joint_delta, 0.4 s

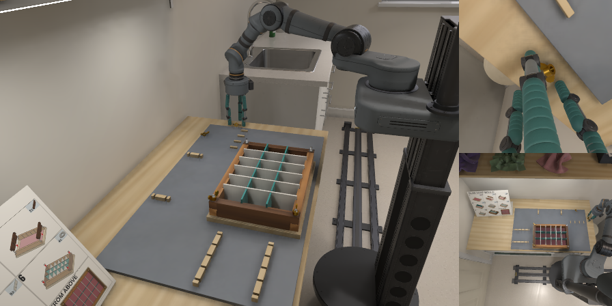R joints 30 -14 69 71 -12 46 151, 632 -208 16, 0 0 -100, -2 100 0, 59. Torso joints 875. Base. Camera 205 1134 671, 29 -81 -50, -95 -31 -3

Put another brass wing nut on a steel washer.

R500501503499501496501481 B500500500
